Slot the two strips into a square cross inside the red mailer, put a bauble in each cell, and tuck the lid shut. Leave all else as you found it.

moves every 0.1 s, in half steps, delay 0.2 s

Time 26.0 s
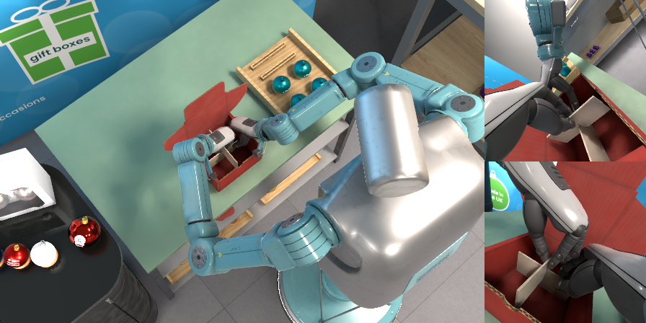C568 R496920428469594483432491573000t515539624i523553625m507552625e589856451 L488914422499599517430511430000t515461625i522449626m504446625e484874330

hold
hold
Rt500505498i500498499m499496498 Lt501493498i499505498m500502499
R501500502t500501500i500499500m500499500 L500502500t501500500i500501500m500501500
Rt500499500i500501500m500501500 Lt500501500i500499500m500499500
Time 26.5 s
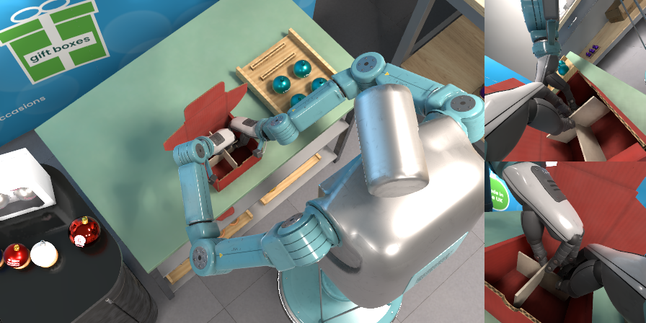C568 R496920428469594483432491573000t515539624i523553625m507552625e589856451 L488915422499599517430511430000t515461625i522449626m504446625e485874330

R502496501t500498500i500502500m500502500 L500502500t500502500i500499500m500498500
R507478504t500498500i500503500m500503500 Lt500502500i500496501m500497500
R515454509t500497500i500503500m500503500 L500502500498498501500t500503500i500495500m500497500
R520438511t500492500i500509500m500510500e516464535 L500496500496494501500t500509500i500490499m500492500
